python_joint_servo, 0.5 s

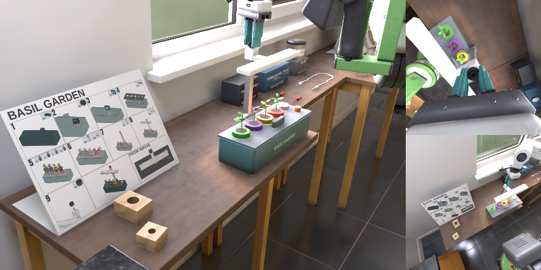R joints 79 113 -83 95 -67 95 -36, 733 -192 332, 0 0 -100, 82 -57 0, 26. Torso joints 346. Base. Camera 423 976 604, 33 -83 -44, -93 -38 2
arm.servo_j([1.375, 1.968, -1.441, 1.664, -1.165, 1.651, -0.633])
arm.gripper.move(0.026)
torso.move(0.346)
base.move(0.000, 0.000, 0.000)

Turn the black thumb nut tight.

arm.servo_j([1.379, 1.977, -1.450, 1.664, -1.150, 1.643, -0.540])
arm.gripper.move(0.038)
